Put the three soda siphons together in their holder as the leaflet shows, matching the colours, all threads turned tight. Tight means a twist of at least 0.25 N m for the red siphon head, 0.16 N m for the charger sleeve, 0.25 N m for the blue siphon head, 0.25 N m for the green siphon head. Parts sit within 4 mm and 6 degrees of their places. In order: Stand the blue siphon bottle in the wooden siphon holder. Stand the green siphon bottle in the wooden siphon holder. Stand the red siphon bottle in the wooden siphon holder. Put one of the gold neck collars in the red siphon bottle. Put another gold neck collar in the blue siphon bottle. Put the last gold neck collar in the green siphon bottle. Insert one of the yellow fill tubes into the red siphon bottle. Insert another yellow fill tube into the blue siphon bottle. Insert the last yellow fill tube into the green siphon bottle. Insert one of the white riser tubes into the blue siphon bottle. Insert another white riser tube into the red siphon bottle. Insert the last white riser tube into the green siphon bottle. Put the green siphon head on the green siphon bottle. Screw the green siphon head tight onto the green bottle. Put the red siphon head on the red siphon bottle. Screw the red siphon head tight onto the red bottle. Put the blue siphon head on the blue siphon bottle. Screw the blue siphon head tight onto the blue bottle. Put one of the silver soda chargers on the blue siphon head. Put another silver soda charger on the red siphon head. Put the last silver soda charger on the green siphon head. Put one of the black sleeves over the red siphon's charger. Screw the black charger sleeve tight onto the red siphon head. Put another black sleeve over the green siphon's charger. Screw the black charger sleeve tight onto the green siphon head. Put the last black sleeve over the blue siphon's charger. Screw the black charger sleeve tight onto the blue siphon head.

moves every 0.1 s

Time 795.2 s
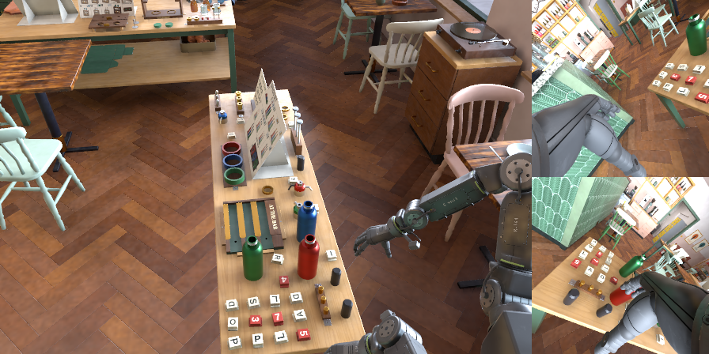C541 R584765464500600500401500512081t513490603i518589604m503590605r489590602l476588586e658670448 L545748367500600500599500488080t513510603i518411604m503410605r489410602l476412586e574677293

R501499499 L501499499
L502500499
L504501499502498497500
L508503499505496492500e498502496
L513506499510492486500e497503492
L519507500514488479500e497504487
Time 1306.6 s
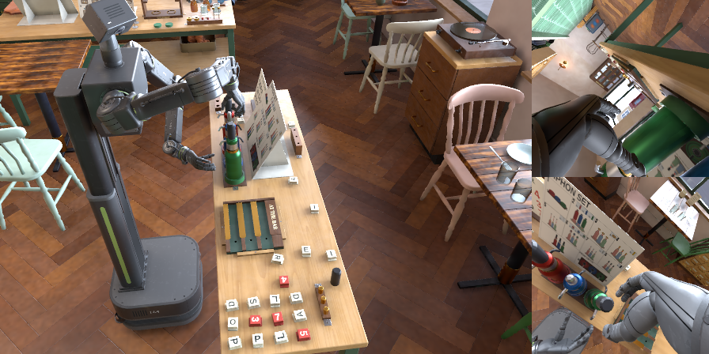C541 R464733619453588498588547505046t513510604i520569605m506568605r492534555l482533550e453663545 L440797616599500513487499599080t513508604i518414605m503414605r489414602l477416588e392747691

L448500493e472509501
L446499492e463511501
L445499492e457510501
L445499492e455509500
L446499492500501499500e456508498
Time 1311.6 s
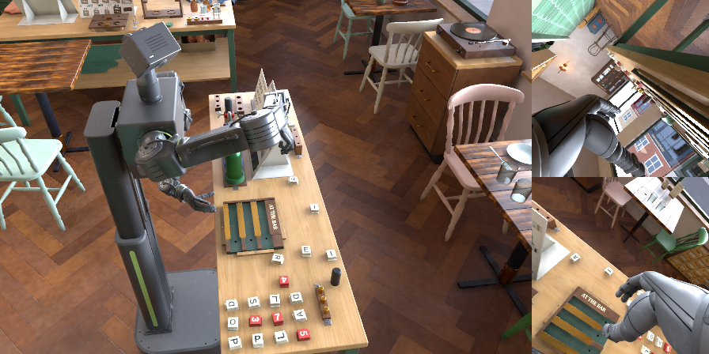C541 R510736558455589498589545505045t513511604i520568605m506568605r492534555l482533550e497664486 L448797554599500512488500599080t513508604i518414605m503414605r489414602l477416588e408753633

R526531457501501493500
R530536450501501491500e501512463
R531539447500501491500
R532540446500500491500
R533540445500501491500
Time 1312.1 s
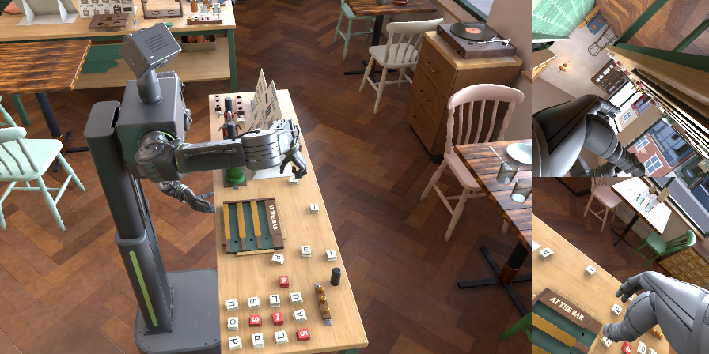C541 R523751539465594499593535505044t513511604i520568605m506568605r492534555l482533550e497669473 L448797554599500512488499599080t513508604i518414605m503414605r489414602l477416588e408753633

R533540445500501490500
R533540444500501490500e495529461
R532541444500501490500e494531464
R532541445500501490500e492536464
R533541445500501490500e490537466
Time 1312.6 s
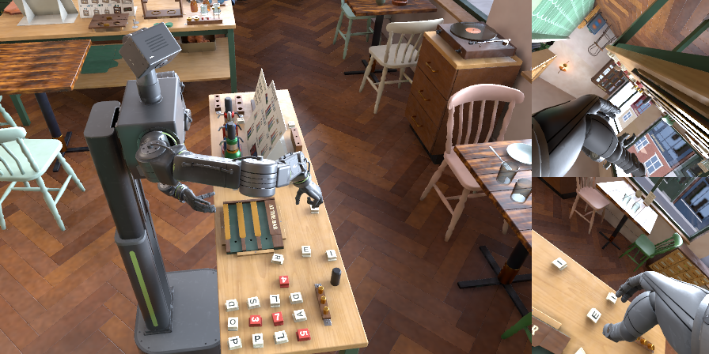C541 R536767517476597500597524504044t513511604i520568605m506568605r492534555l482533550e495680458 L448797554599500512488499599080t513508604i518414605m503414605r489414602l477416588e408753633

R533541445500501490500
R533541444500501490500
R533541445500501490500e488536478
R533541445500501490500e488536482
R533541445500501490500
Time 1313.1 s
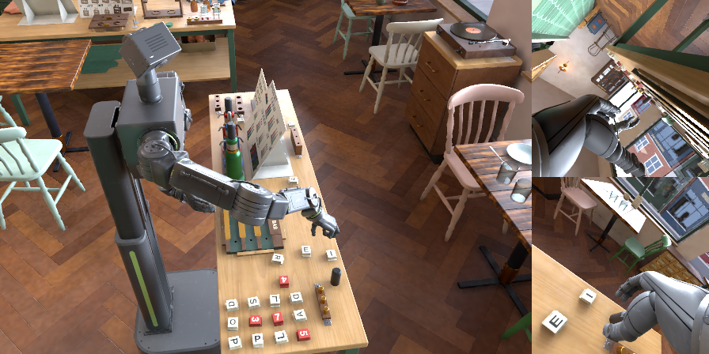C541 R550783496488599500599512503044t513511604i520568605m506568605r492534555l482533550e491694448 L448797554599500512488499599080t513508604i518414605m503414605r489414602l477416588e408753633

R532540446500501490500
R530538449500501490500
R525532459500501491500
R518526470
R511516482500500496500
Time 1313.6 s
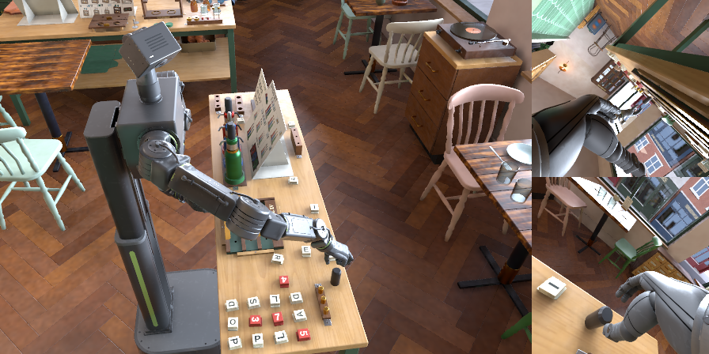C541 R561797479499600500600501502044t513511604i520568605m506568605r492534555l482533550e488705447 L448797554599500512488499599080t513508604i518414605m503414605r489414602l477416588e408752633

hold
hold
hold
hold
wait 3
R499499502
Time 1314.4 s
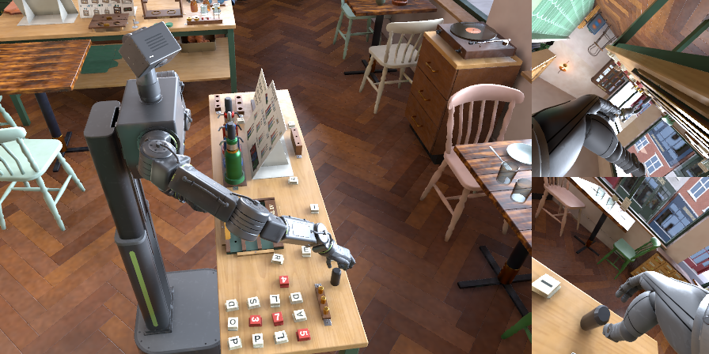C541 R562798477500600500600500502044t513511604i520568605m506568605r492534555l482533550e488707447 L448797554599500512488499599080t513508604i518414605m503414605r489414602l477416588e408752633

hold
hold
hold
hold
R498509501 L496499500
R498518502499500499500 L493499499
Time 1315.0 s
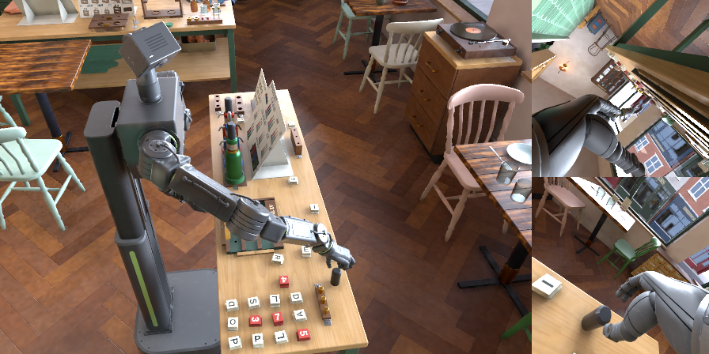C541 R562800478500600500600500502044t513511604i520568605m506568605r492534555l482533550e488708448 L448797554599500512488499599080t513508604i518414605m503414605r489414602l477416588e408752633

R498526502 L493499499
R498527502e502519515
R499524501
R499518500
R499511500
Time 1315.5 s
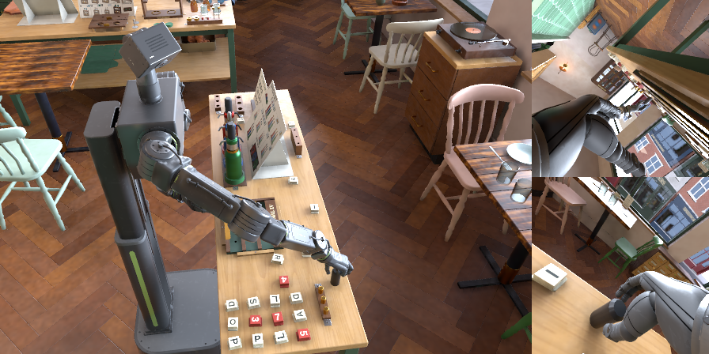C541 R562809478501600500600499502044t513511604i520568605m506568605r492534555l482533550e488714453 L446797554599500512488499599080t513508604i518414605m503414605r489414602l477416588e407753633

hold
hold
Rt500503500i500497500m500497500
Rt500505500i500495500m500495500
Ri500495500m500495500
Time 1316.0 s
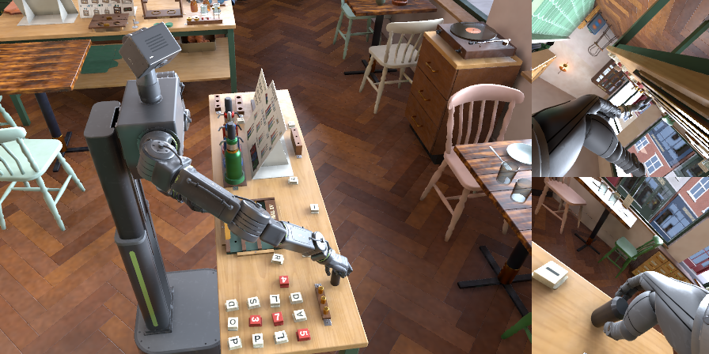C541 R562810478501600500600499502037t513514604i520564605m506564605r492534555l482533550e488716453 L446797554599500512488499599080t513508604i518414605m503414605r489414602l477416588e407753633

Rt499504500i500495500m500495500
Rt499504500i500494500m500495500
Rt500504500i500494500m500495500
Rt500504500i500494500m500495500
Rt500499500i500500499m500495500
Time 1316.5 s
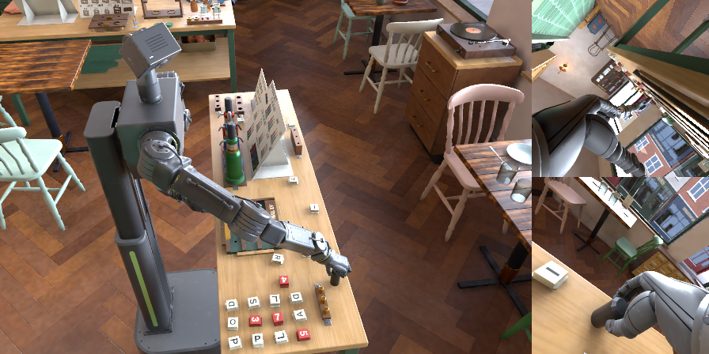C541 R562810478501600500600499502028t512517605i520558606m506557605r492534555l482533550e488716453 L446797554599500512488499599080t513508604i518414605m503414605r489414602l477416588e407753633

Rt500504499i500497499m500499499
Rt501512498i499494499m499497499r500500499l500500499
Rt501516497i499493499m499496498r500500497l501500498
Rt501514497m500495498
R499497501i499492498m500493498l501501498
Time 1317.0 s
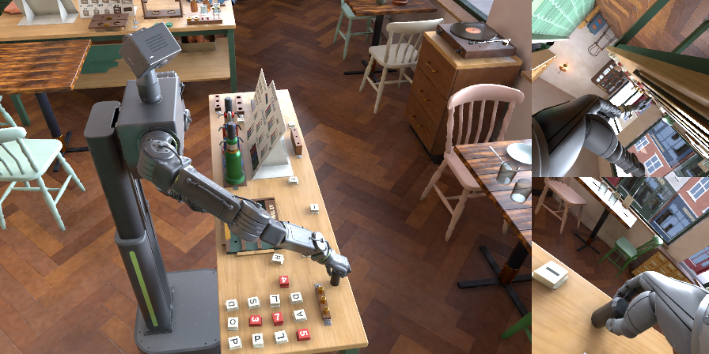C541 R562810478501600499600499502026t512519604i520557606m505557605r492534553l483533548e488716453 L446797554599500512488499599080t513508604i518414605m503414605r489414602l477416588e407753633

R499489501r500500498l501500498
R499477500r500500498l500500498
R499465500
R498457500r500500498l500500498
R498458500t502515497i499492498r500500498
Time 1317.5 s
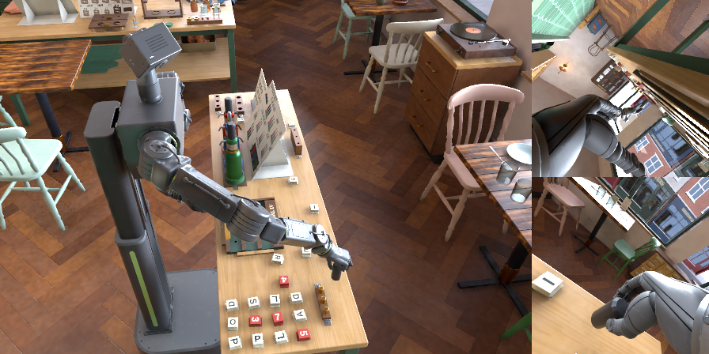C541 R562800478501600499600499502026t512519604i520557606m505557605r492534550l482533545e488710448 L446797554599500512488499599080t513508604i518414605m503414605r489414602l477416588e407753633

R498465501t502516496i499491498m500493497r500500498l500501498e500474488
R499477501t502518495i498490497m500492497r500501498
R499487500t502519495m500491497 L499500501
Rl500501499
Rr499501499
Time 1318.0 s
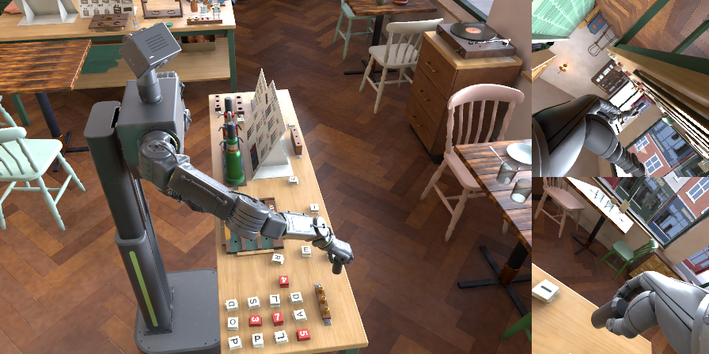C541 R562793478501600499600499502025t512519604i520557605m505556605r492535548l482534543e488703445 L446797554599500512488499599080t513508604i518414605m503414605r489414602l477416588e407753633

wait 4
L499500501
hold
hold
B499502500
B497508500
B494517500
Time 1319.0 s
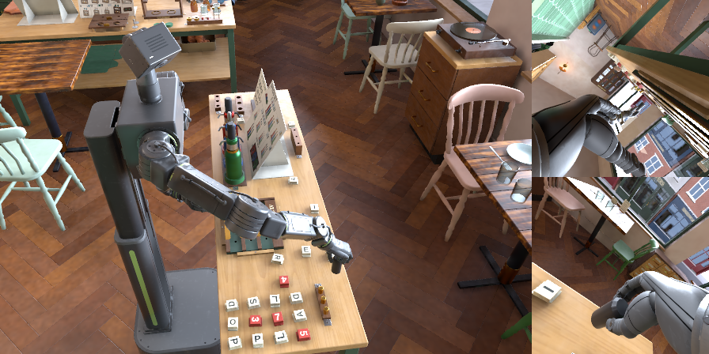C541 R561793480501600500600499502025t512519604i520557605m505556605r491535547l482535543e487703446 L445797555599500512488499599080t513508604i518414605m503414605r489414602l477416588e406753634

B491526500
B488535500
B485542500
B482548500
B480554500
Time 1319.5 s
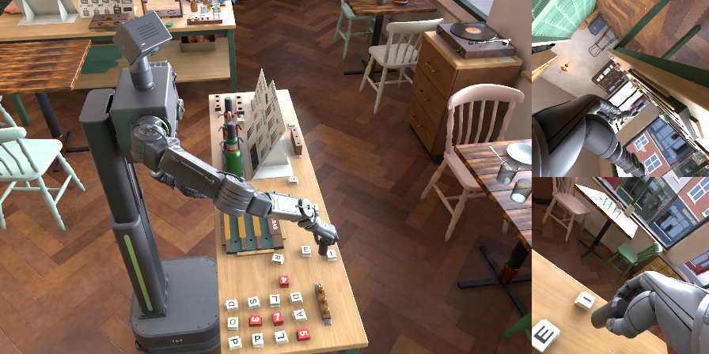C541 R550792501501600500600499502025t512519604i520557605m505556605r491535547l482535543e478703465 L435797577599500512488499599080t513508604i518414605m503414605r489414602l477416588e397753653

B479559499
B478562499
B477564500
B476565500
B476564500
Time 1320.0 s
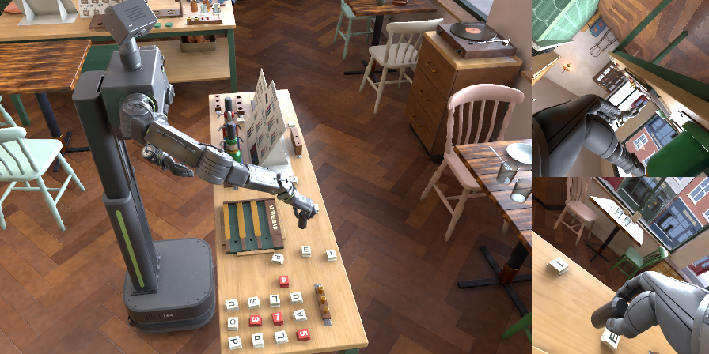C541 R533792534501600499600499502025t512519604i520557605m505556605r491535547l482535543e461703497 L418797609599500511489499599080t513508604i518414605m503414605r489414602l477416588e381753685

B477562500
B479559500
B480555500
B482549500
B485542500
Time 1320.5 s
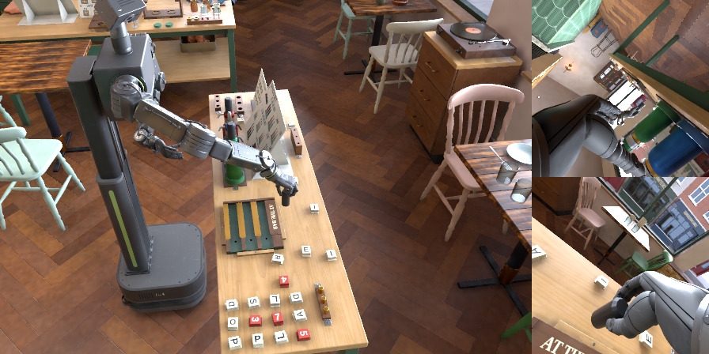C541 R519792562501600499600499502025t512519604i520557605m505556605r491535547l482535543e446703527 L404797638599500511489500599080t513508604i518414605m503414605r489414602l477416588e366753715

B488535500
B490527500
B493518500
B497509500
hold
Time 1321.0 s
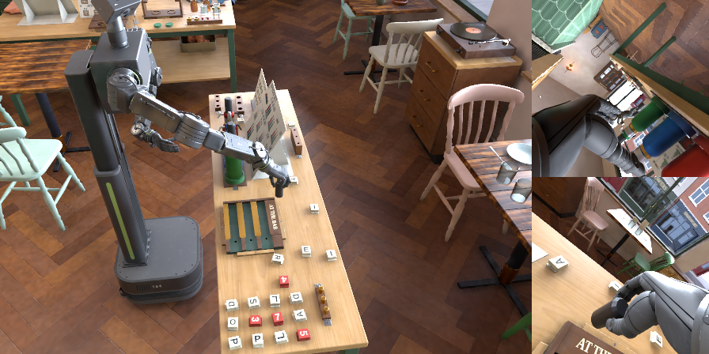C541 R514792573501600499600499502025t512519604i520557605m505556605r491535547l482535543e440703539 L398797648599500511489500599080t513508604i518414605m503414605r489414602l477416588e360753727

hold
Rt501519495r500501500
hold
hold
R493489508500495500500 L500499490i500499500r500499500
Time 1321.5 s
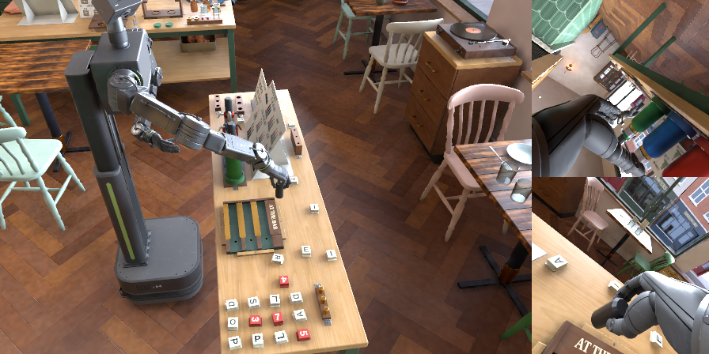C541 R514792572501600499600499502025t512519604i520557605m505556605r491536547l482535543e440703539 L399797648599500511489499599080t513508604i518414605m503414605r489414602l477416588e360753727

R488480515500490500500 L504499477499499500500
R481467525500483500500 L511499468499498500500
R474457532500478500500 L517499467
R469450538500474500500e491470483 L527499477
R467446541500472500500e492469485 L535499490
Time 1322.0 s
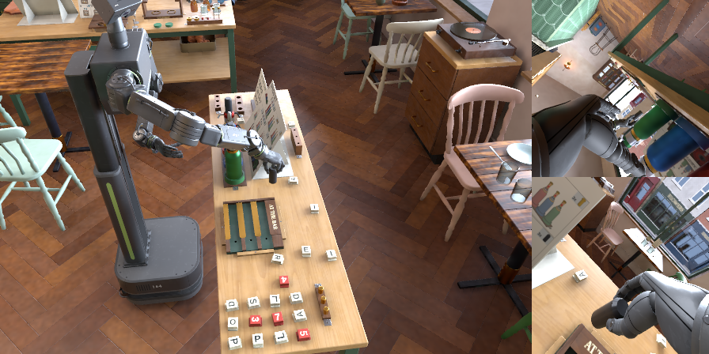C541 R506778583501600500596499527025t512519604i520557605m505556605r491536547l482535543e438695534 L405797637599500513487500599080t513508604i518413605m503414605r489413602l477416588e361757719

R467444543500471501500e491470488 L540499500
R467444544500471501500e492473490 L543499505
R466444545500470501500e494472494 L544499507
R466444544500470501500e497471499 L544499507
R465443544500470501500e499470503 L544499507
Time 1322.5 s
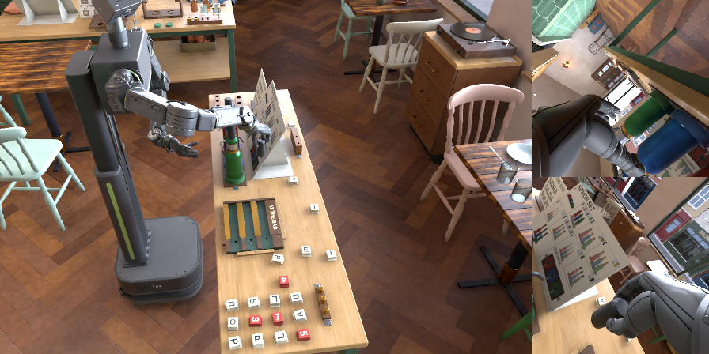C541 R494757600501600499578499562025t512519604i520557605m505556605r491536547l482535543e435684530 L422797639599500513487500599080t513508604i518413605m503414605r489413602l477416588e369757720

R465444544500470501500e501470507 L543499507
R465444545500470501500e502472509 L544500507
R465446546500469501500e504476512 L543499507
R463450548500468501500e507481515 L539499507
R460456551500466501500e511486520 L532499505
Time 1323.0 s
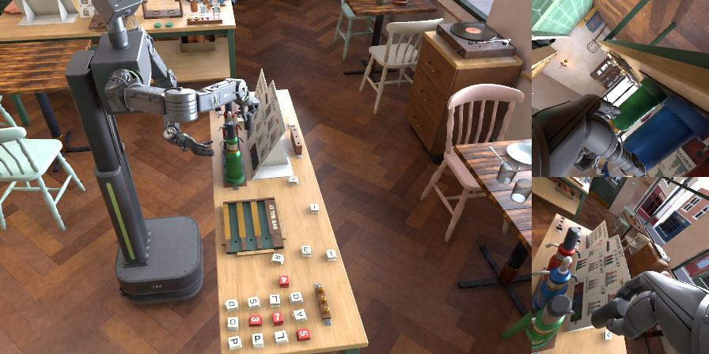C541 R481736618501600499547500588025t512519604i520557605m505556605r491536547l482535543e436673533 L439797641599500513487500599080t513508604i518413605m503414605r489413602l477416588e377756720

R457465555501463501500e516491527 L521499504
R455473558501461501500e520498532
R456484558501461501500e523505537
R458495554500463501500e524510541
R468507541500472501500e520514535
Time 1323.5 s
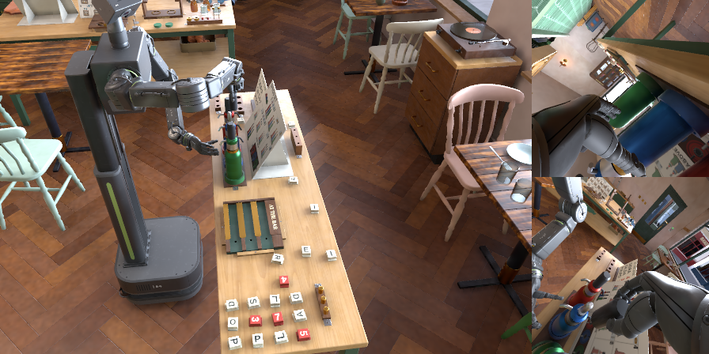C541 R465728639501600499499501600025t512519604i520557605m505556605r491536547l482535543e443672545 L444797642599500513487500599080t513508604i518413605m503414605r489413602l477416588e380755720

R478516527501482501500e514514524
R488515514501490501500e508512513
hold
hold
hold
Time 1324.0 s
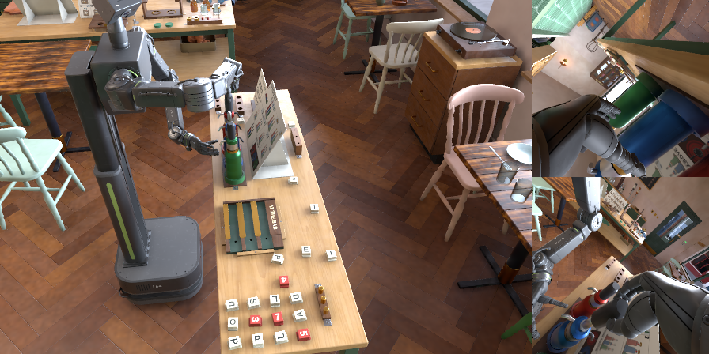C541 R461733644500600500486500599025t512519604i520557605m505556605r491536547l482535543e447675552 L444797642599500513487500599080t513508604i518413605m503414605r489413602l477416588e380755720

hold
L508501500i500501500r500501500
L517501501
L525501502
L528500503i500497499
L530500504500499500500
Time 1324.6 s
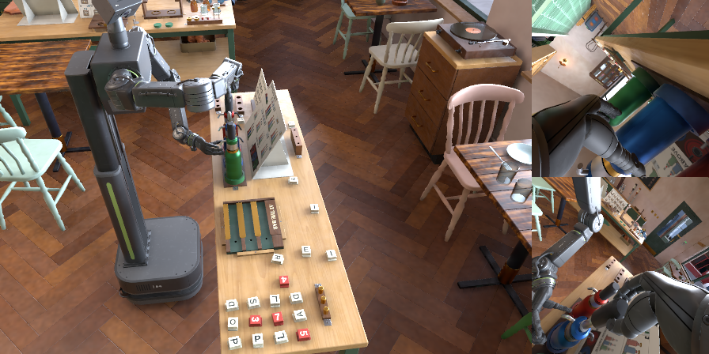C541 R461733644500600500486500599025t512519604i520557605m505556605r491536547l482535543e447675552 L450797642599500513487500599079t513508604i517418606m503414605r489414602l477416588e383755719

L530499504
L528499504
L524499503
L516499502
hold
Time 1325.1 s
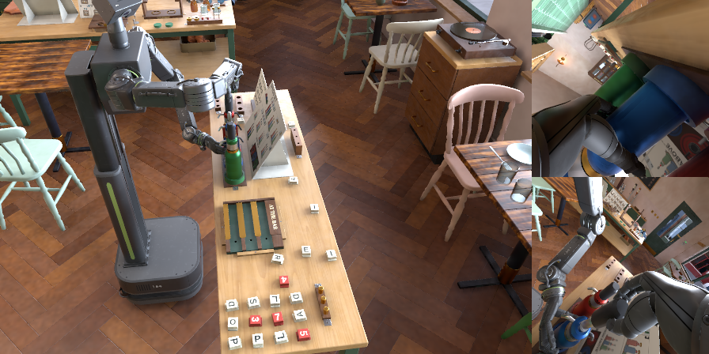C541 R461733644500600500486500599025t512519604i520557605m505556605r491536547l482535543e447675552 L461797643599500514486500599080t513508604i517415606m503414605r489414602l477416588e388754717

Rt503519495i499491498m499491496
Lt499496500i500497499m500503500r500503500l500503501
Lt499494500m500505500r500505500l500505502
Lt500494500r500505500l500505502
Lt500495500m500505500r500505500l500501500
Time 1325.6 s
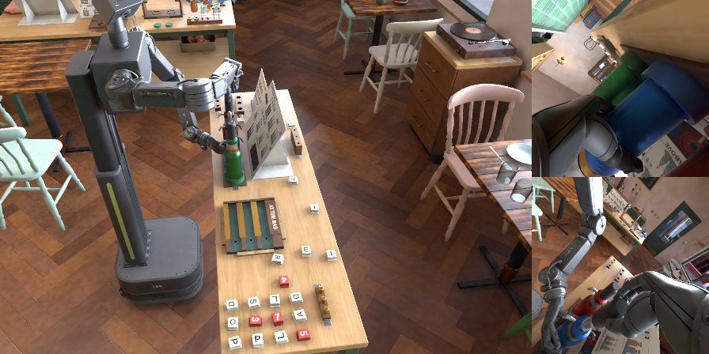C541 R461733644500600500486500599025t513519605i520557606m505556605r491536547l482535543e447675552 L462797644599500514486500599074t513503604i517414605m503418605r490418602l477421590e389754717

Lt500499500m500505500r500506500
Lm500505500r500505500
Lm500505500r500501500
Rt500519495 Lt500493501i500501500m500501500
Lt500483501i500506502m500502500r500501500
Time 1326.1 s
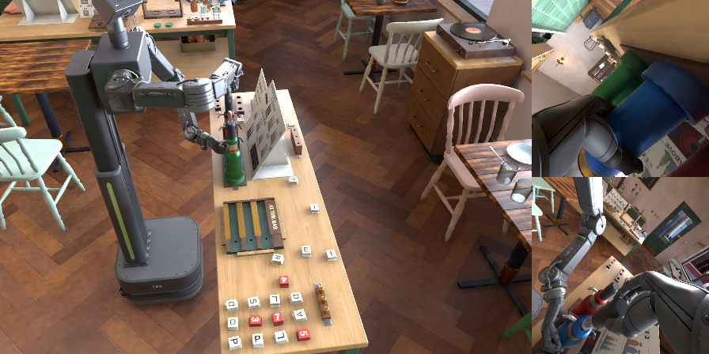C541 R461733644500600500486500599025t513519605i520557606m505556605r491536547l482535543e447675552 L462797644599500514486500599072t513503604i517415605m503422605r489422602l477422591e389754717

Lt501475500i500510502m500505500r500503500
Rt501513497i499494499m500494498 Lt501474500i500509502m500506500r500504500l499500500
Lt501475499m500508499r500505501l500502501
Ri499493498
hold
